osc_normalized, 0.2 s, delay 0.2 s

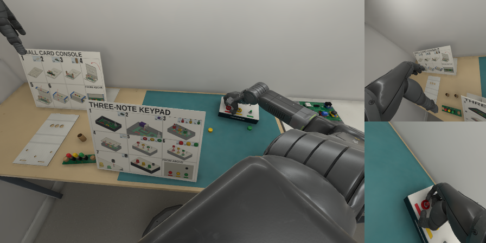R 360 -564 35, -1 -1 -100, 96 -29 -1, 17, tips 16 24 107, 17 68 108, 7 44 63, -10 41 57, -22 42 52. L 601 58 467, 0 0 -100, -100 0 0, 96, tips 15 12 123, 21 -106 124, 4 -106 125, -13 -107 122, -28 -104 102. Base. Head -35 52. Camera 54 -46 643, 50 -35 -79, -57 -82 0

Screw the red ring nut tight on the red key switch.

[0.007, 0.003, 0.005, -0.003, -0.012, 0.226, 0.65, 0.000, 0.000, 0.000, 0.000, 0.000, 0.000, 0.000, 0.000, 0.000, 0.000, 0.000, 0.000, 0.000, 0.000, 0.000, 0.003, 0.000, -0.001, 0.000, 0.000, 0.000, -1.00, 0.000, 0.000, 0.000, 0.000, 0.000, 0.000, 0.000, 0.000, 0.000, 0.000, 0.000, 0.000, 0.000, 0.000, 0.000, 0.000, 0.000, 0.000, 0.000, 0.000]
